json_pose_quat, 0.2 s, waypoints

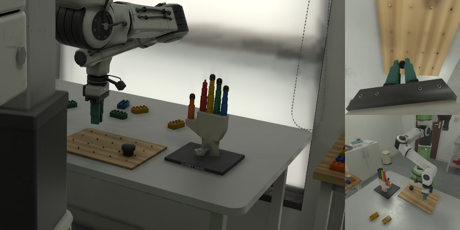R 865 113 74, 1 0 -100, -100 10 -1, 17. Base. Camera -856 -366 651, 95 12 -29, 15 -99 6
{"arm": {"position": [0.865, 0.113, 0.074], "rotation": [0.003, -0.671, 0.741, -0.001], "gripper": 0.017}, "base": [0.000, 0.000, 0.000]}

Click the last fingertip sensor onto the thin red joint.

{"arm": {"position": [0.862, 0.067, 0.105], "rotation": [0.000, -0.675, 0.738, 0.002], "gripper": 0.000}}
